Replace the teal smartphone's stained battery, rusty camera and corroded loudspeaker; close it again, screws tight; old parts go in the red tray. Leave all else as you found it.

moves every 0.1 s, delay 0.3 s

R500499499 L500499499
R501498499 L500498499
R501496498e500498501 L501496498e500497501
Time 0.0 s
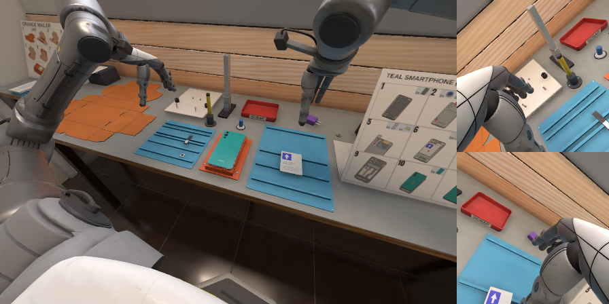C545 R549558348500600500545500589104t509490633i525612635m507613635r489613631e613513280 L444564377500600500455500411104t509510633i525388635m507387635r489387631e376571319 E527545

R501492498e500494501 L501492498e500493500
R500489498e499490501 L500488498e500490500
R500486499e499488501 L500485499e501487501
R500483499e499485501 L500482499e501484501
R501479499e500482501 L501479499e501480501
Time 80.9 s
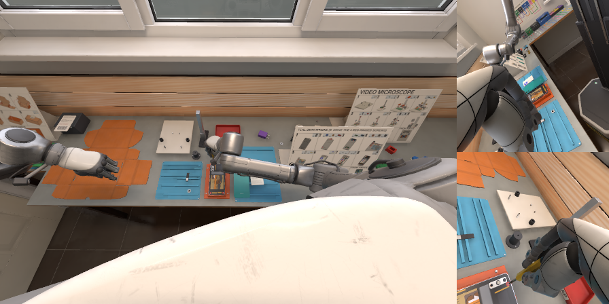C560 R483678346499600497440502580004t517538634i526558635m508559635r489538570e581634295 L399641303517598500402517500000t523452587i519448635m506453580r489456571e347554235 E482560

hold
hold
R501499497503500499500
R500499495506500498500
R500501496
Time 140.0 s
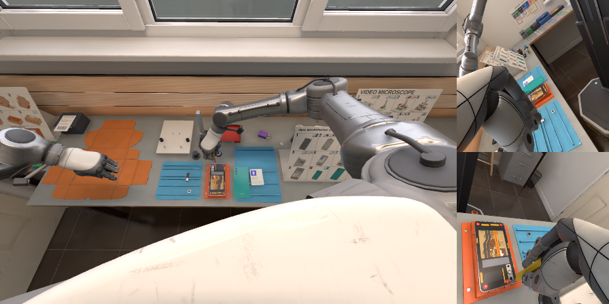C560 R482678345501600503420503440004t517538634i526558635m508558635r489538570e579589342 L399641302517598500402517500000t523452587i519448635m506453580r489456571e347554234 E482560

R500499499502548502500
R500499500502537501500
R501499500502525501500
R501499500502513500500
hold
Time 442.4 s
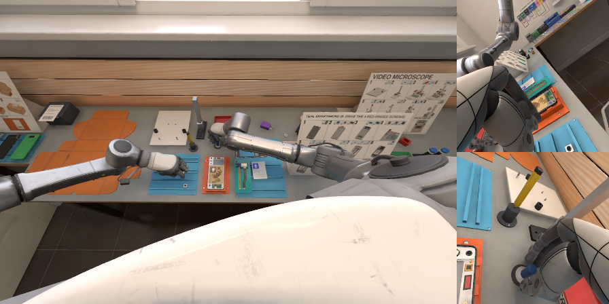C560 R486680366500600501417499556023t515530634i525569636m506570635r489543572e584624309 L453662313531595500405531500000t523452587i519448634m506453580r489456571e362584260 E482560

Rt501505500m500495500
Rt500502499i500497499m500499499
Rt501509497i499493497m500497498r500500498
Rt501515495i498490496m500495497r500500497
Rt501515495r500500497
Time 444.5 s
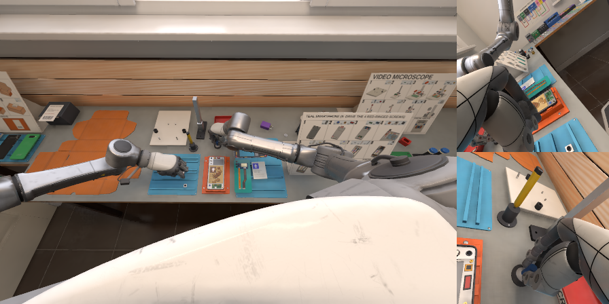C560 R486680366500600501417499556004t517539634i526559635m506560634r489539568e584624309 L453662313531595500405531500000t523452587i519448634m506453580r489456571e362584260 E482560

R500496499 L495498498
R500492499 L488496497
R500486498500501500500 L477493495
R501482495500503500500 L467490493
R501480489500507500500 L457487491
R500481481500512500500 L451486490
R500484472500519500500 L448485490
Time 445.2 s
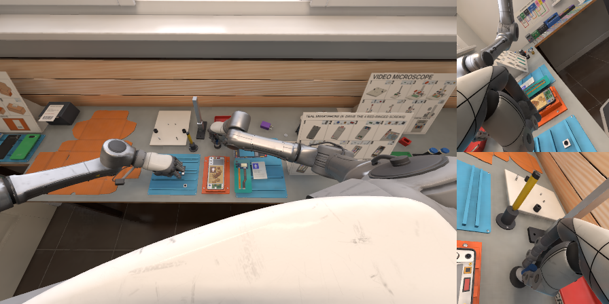C560 R486676366500600501418499557004t517539634i526559635m506560634r489539568e585624310 L446660311531595501405531500000t523452587i519448634m506453580r489456571e358581254 E482560

R500487464501525500500 L447485490
R500488460501528501500 L447485490
R500489459501528501500 L448486490
R500490459500529500500 L454487491
R500490459500529500500 L462489493
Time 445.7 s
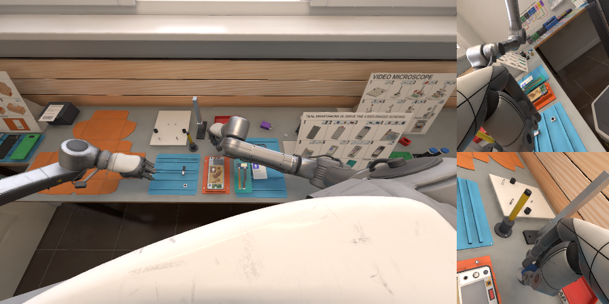C560 R486669355499600501435499576004t517539634i526559635m506560634r489539568e583632298 L423653307531595501405531500000t523452587i519448634m506453580r489456571e352572243 E482560

R500489458500529500500e465516458 L473492495
R501490459501529500500e465512460 L484495497
R500493461501527500500e467508462 L494497498
R500498465500523500500 L499498499
R500504474500517500500
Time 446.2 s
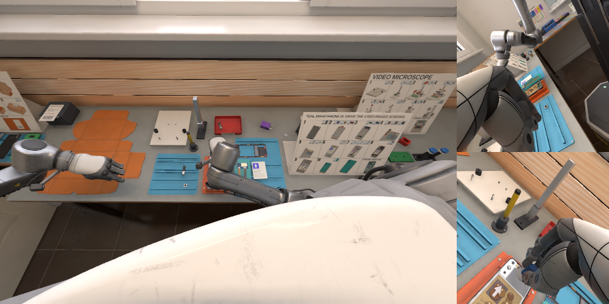C560 R487662332497600503487497599004t517539634i526559635m506560634r489539568e565644270 L400647303531595501405531500000t523452587i519448634m506453580r489456571e349565234 E482560

R500510483500512499500
R501511491499506499500
R501510496
hold
hold
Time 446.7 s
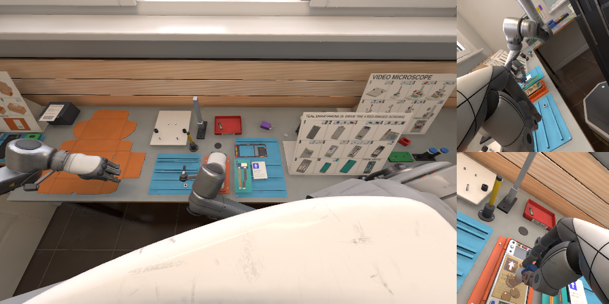C560 R487663320498600505518496598004t517539634i526559635m506560634r489539568e557646258 L399647303531595501405531500000t523452587i519448634m506453580r489456571e349564234 E482560

hold
hold
hold
R501500500
L502499500
R502500500
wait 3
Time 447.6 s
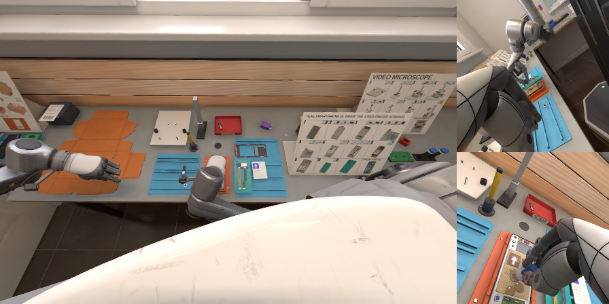C560 R487666319498600504520497598004t517539634i526559635m506560634r489539568e557646256 L399647303531595500405531500000t523452587i519448634m506453580r489456571e349564234 E482560

R501502499501501500500
R501505499
R501509499
R501512499500500501500
R501514499
R501512499
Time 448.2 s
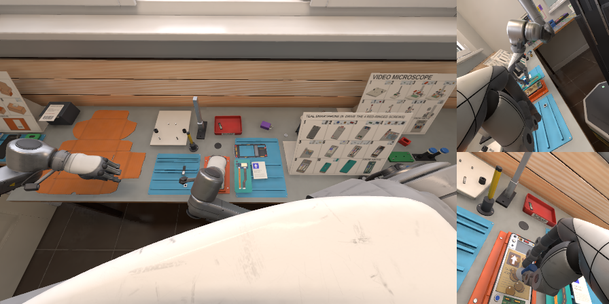C560 R487667319498600505521496598004t517539634i526559635m506560634r489539568e558646256 L399647303531595500405531500000t523452587i519448634m506453580r489456571e349564234 E482560

R501508499e503500502
R501504499
hold
hold
hold
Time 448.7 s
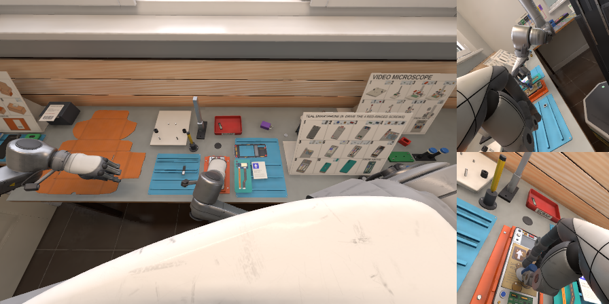C560 R487673319498600505521496598004t517539634i526559635m506560634r489539568e560646255 L399647303531595500405531500000t523452587i519448634m506453580r489456571e349564234 E482560

R501500499
R501501499
R501501500
R501502500
R501502500
R501503499
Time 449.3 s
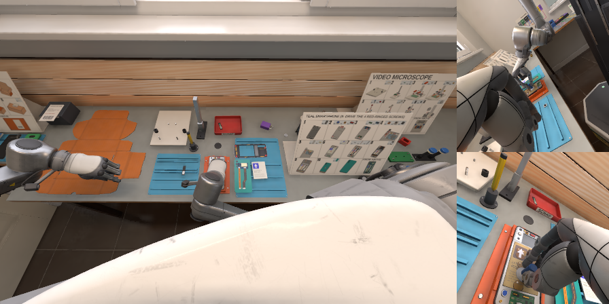C560 R487674319498600505521496598004t517539634i526559635m506560634r489539568e560646255 L399647303531595500405531500000t523452587i519448634m506453580r489456571e349564234 E482560

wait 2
R501500500
R501499500
R501495499
R501490499
R501485499
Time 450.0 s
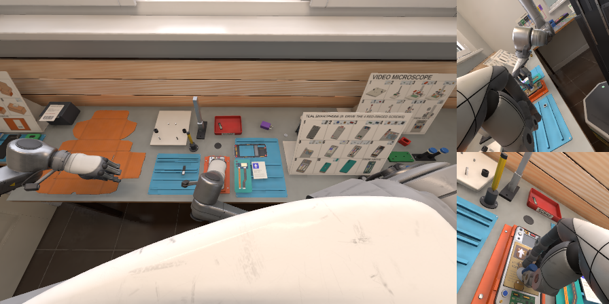C560 R486674319498600505521496598004t517539634i526559635m506560634r489539568e560646255 L399647303531595500405531500000t523452587i519448634m506453580r489456571e349565235 E482560

R501484500
R501487499
R501492499
R501495500
hold
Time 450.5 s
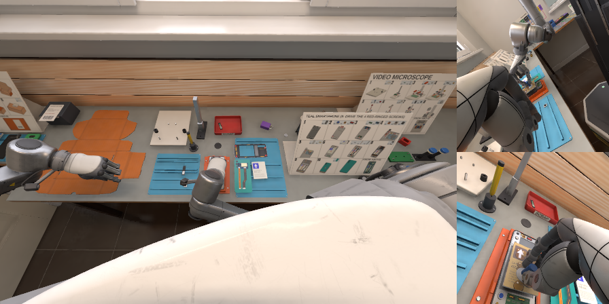C560 R486668319498600505521496598004t517540633i526559635m506560634r489539568e558646255 L399647303531595500405531500000t523452587i519448634m506453580r489456571e349564234 E482560

hold
R501500499
hold
hold
R502496499
R502493501
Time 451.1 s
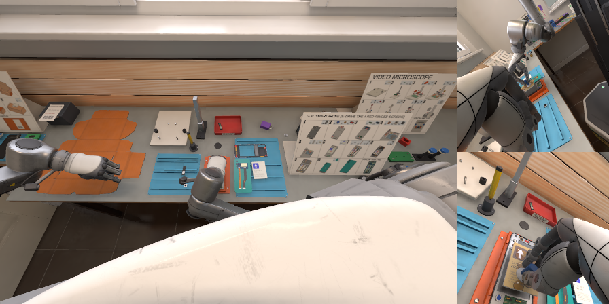C560 R486667319498600505521496598004t517540634i526559635m506560634r489539568e558646255 L399647303531595500405531500000t523452587i519448634m506453580r489456571e349564234 E482560

R503491507501500500500
R506490515e499500515
R510491528e502499522
R514494539e504498527
R516497547e506497530
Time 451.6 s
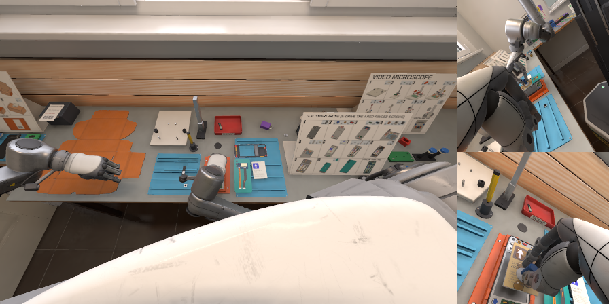C560 R487664321498600505521495598004t517540634i526559635m506560634r489539568e557646256 L399647303531595500405531500000t523452587i519448634m506453580r489456571e349564234 E482560

R518500552501500500500e508496533
R519501554e509495534
R519501554502499500500e514492539
R519500554e515489540
R520500555e512488537
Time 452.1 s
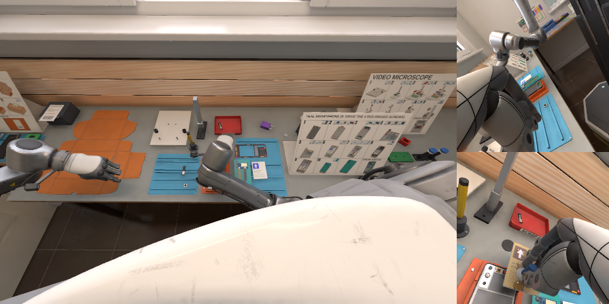C560 R494663343498600505521495598004t517540633i526559635m506560634r489539568e560645270 L399647303531595500405531500000t523452587i519448634m506453580r489456571e349564234 E482560

R520501555e508488533
R519502554502500500500e507488531
R516503550e504488529
R514505545e502488526
R510507537e500490521
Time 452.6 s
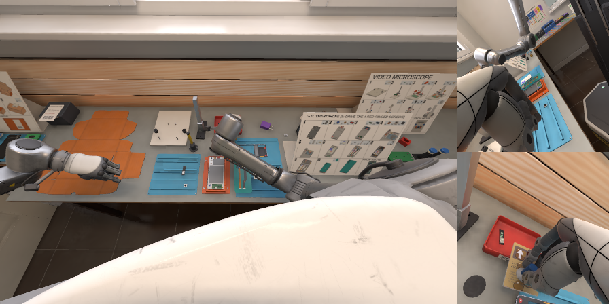C560 R504664375498600506520494598004t517540633i526559635m506560634r489539568e566638292 L399647303531595500405531500000t523452587i519448634m506453580r489456571e349564234 E482560

R506508528
R503507518
R502505510
R501502504
hold
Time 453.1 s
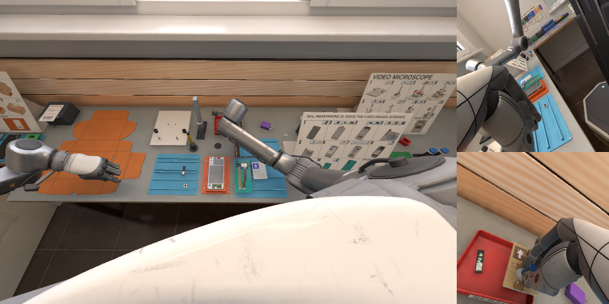C560 R508668393499600507520494598004t517540633i526559636m506560634r489539568e565633302 L399647303531595500405531500000t523452587i519448634m506453580r489456571e349564233 E482560

hold
R501500499
hold
R501502498
R501505497501499500500
R501510496
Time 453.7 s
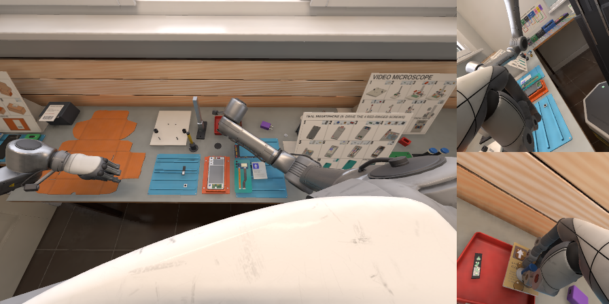C560 R508669394499600507520493598004t517540633i526559635m506560634r489539568e565633302 L399647303531595500405531500000t523452587i519448634m506453580r489456571e349564234 E482560

R501514496
R501516496501499500500
R501515497
R501512498
R501508499
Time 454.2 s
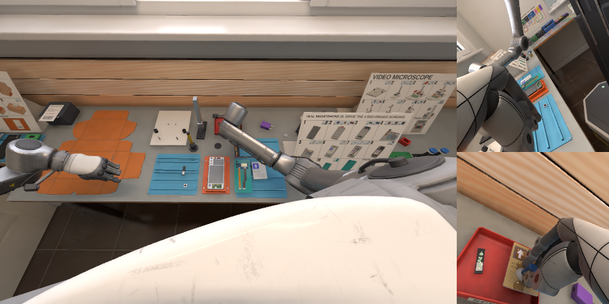C560 R508674393499600508519492598004t517540633i526559635m506560634r489539568e566635300 L399647303531595500405531500000t523452587i519448634m506453580r489456571e349564234 E482560

R501504499
hold
hold
R502500500
R502502500
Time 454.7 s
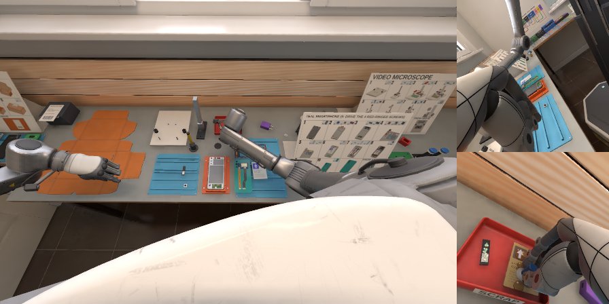C560 R508679393499600509518491598004t517540633i526559636m506560634r489539568e565635299 L399647303531595500405531500000t523452587i519448634m506453580r489456571e349564234 E482560

R501504500
R501504499
R501504500499500501500
R502505502493500502500
R503505505487500503500
R503505506483500503500
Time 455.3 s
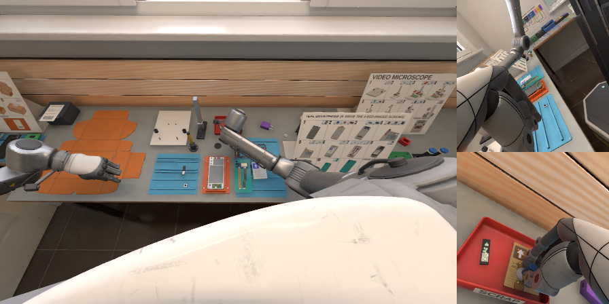C560 R508680393498600509518492598004t517540633i526559635m506560634r489539568e565635299 L399647303531595500405531500000t523452587i519448634m506453580r489456571e349565234 E482560

R503505507482500503500
R503506506482500503500
R503506506482500503500r500498502
R503506505482500503500i498492497
R503506506482500503500t504520493i498494497r500498502
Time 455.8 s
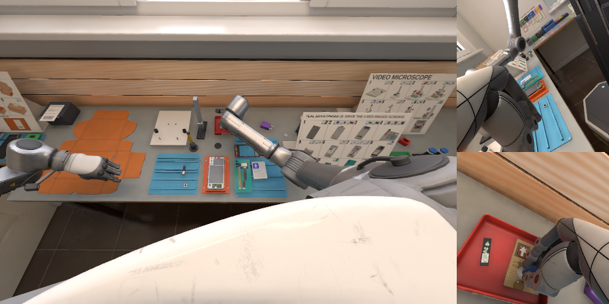C560 R508680395494599485518516597004t517538634i525557635m506559633r489539568e562632307 L399647303531595501405531500000t523452587i519448634m506453580r489456571e349565235 E482560

R503506505483500503500i499495498m500498500r501498502
R503505505484500503500
R503504502489500502500
hold
hold
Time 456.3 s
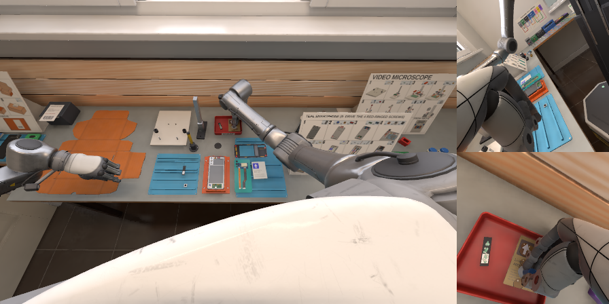C560 R508680397489589456516545588005t516535634i525555634m506558633r489536572e555623319 L399647303531595501405531500000t523452587i519448634m506453580r489456571e349565234 E482560

hold
R501499498
R501499498
R501497497502500500500
R500493494505500499500
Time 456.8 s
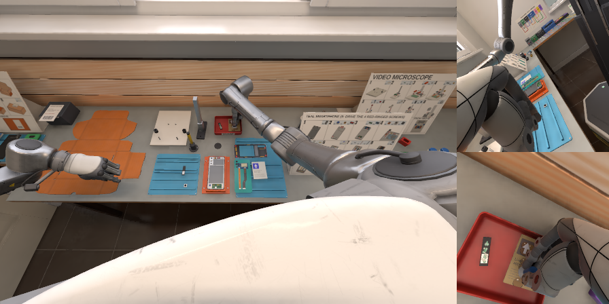C560 R509680397488586450516551584004t517538634i526557635m506560634r490536572e553620322 L399647303531595500405531500000t523452587i519448634m506453580r489456571e349564234 E482560

R500489491510500498500t503517494i498492497m500495498
R500487490514500498500t503515494i498490496
R499488489515500497500m500494497
R499490490514500497500
R499494492511500498500
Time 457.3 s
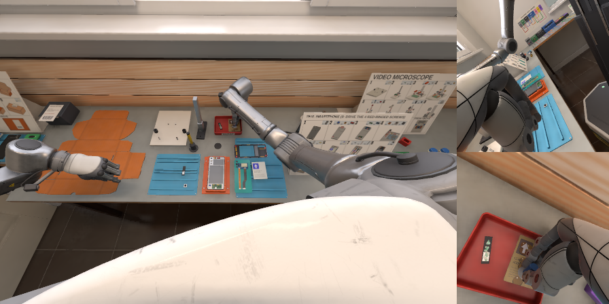C560 R509676395490592462517539590003t517540633i526559635m506561635r490536572e558625315 L399647302531595500405531500000t523452587i519448634m506453580r489456571e349564233 E482560

R500496495507500499500
R500498497503500500500
hold
hold
hold
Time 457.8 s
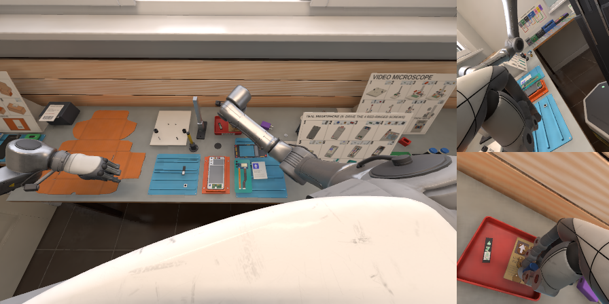C560 R508673393493597478518523596003t517540633i527558635m506561635r490536572e561630309 L399647303531595500405531500000t523452587i519448634m506453580r489456571e349564234 E482560

R501496499
R502492498
R504488492501499500500
R508487484501498500500
R513487473502496500500
R517488463503494500500
